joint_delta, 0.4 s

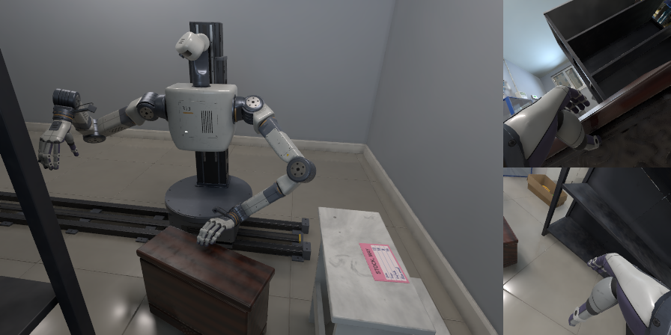R joints -20 63 52 132 74 -94 19, 375 -433 584, 0 0 -100, 100 0 0, 96, tips 15 -12 123, 21 106 124, 4 106 125, -13 107 122, -28 104 102. L joints 51 39 -122 103 -73 -76 132, 464 79 307, 76 -36 -53, -48 23 -85, 63, tips 15 -6 124, 21 -83 125, 4 -83 126, -12 -82 122, -27 -83 109. Torso joints 217. Base. Camera 1242 286 983, -91 -5 -42, -6 100 2

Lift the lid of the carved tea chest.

R500499500500499501499500 L565538515603591553430480t500487500i500505500m500503500r500504500l500502500 B500500500
